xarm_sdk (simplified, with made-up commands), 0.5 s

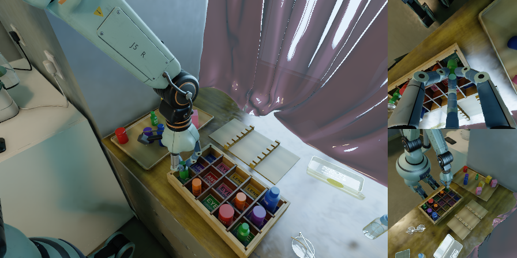R 359 -70 97, 0 0 -100, 94 34 0, 12, tips 0 -14 146, 12 6 146, -12 7 146. Base. Camera 102 -340 573, 55 48 -68, 64 -77 -3
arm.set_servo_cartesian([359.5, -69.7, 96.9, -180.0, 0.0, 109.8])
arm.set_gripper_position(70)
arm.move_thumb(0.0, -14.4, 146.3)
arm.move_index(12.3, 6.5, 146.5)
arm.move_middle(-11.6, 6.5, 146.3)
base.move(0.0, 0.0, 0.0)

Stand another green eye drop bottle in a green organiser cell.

arm.set_servo_cartesian([359.6, -69.7, 69.1, -180.0, 0.0, 109.8])
arm.set_gripper_position(72)
arm.move_thumb(0.0, -15.5, 146.3)
arm.move_index(13.3, 7.5, 146.5)
arm.move_middle(-12.8, 7.5, 146.3)
base.move(-0.2, 0.0, 0.0)
